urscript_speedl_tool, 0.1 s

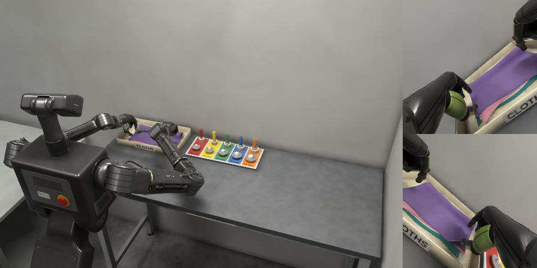R -212 1112 1573, 7 94 33, 20 -34 92, 17, tips 15 24 124, 15 70 125, 6 43 74, -10 40 66, -21 39 59. L -396 1110 1645, 16 94 29, -44 34 -83, 17, tips 15 -25 124, 15 -69 125, 7 -43 74, -10 -41 66, -22 -40 59. Base. Camera 1172, -3 57 82, 100 5 0

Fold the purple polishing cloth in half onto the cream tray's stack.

speedl(in_tool([0.004, -0.074, -0.101, 0.08, 0.00, 0.00]), a=5) # right
rq_move(210) # right
set_thumb([0.000, 0.000, 0.000]) # right
set_index([0.008, -0.010, 0.003]) # right
set_middle([0.000, 0.000, 0.000]) # right
set_ring([0.000, 0.000, 0.000]) # right
set_little([0.000, 0.000, 0.000]) # right
speedl(in_tool([0.002, 0.075, -0.101, -0.09, 0.02, -0.01]), a=5) # left
rq_move(211) # left
set_thumb([0.000, 0.000, 0.000]) # left
set_index([0.000, 0.000, 0.000]) # left
set_middle([0.000, 0.000, 0.000]) # left
set_ring([0.000, 0.000, 0.000]) # left
set_little([0.009, 0.011, 0.011]) # left
set_base([0.000, 0.000, 0.00])
